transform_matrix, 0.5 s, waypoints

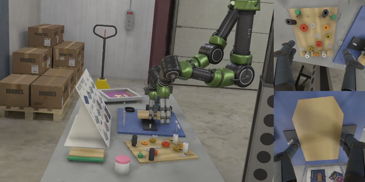R 459 80 63, 1 1 -100, -34 94 1, 99, tips 0 -57 145, 12 59 147, -12 59 147. L 356 359 155, 0 0 -100, 49 -87 0, 126, tips 0 73 146, 12 -72 147, -12 -72 147. Base. Camera 101 1660 587, 26 -93 -24, -95 -29 8
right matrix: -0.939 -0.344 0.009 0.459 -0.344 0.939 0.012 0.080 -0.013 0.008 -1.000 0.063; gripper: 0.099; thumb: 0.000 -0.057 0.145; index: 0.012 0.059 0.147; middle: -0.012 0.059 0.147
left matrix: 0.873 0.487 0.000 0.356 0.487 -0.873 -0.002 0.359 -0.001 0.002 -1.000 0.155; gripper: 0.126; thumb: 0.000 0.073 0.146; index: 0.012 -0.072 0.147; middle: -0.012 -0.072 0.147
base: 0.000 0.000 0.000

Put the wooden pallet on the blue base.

right matrix: -0.939 -0.344 0.009 0.458 -0.344 0.939 0.014 0.079 -0.013 0.010 -1.000 0.066; gripper: 0.116; thumb: 0.000 -0.069 0.145; index: 0.012 0.069 0.147; middle: -0.012 0.069 0.147
left matrix: 0.873 0.487 0.001 0.356 0.487 -0.873 -0.001 0.361 0.000 0.001 -1.000 0.142; gripper: 0.085; thumb: 0.000 0.051 0.146; index: 0.012 -0.049 0.147; middle: -0.012 -0.049 0.147
base: 0.000 0.000 -0.001
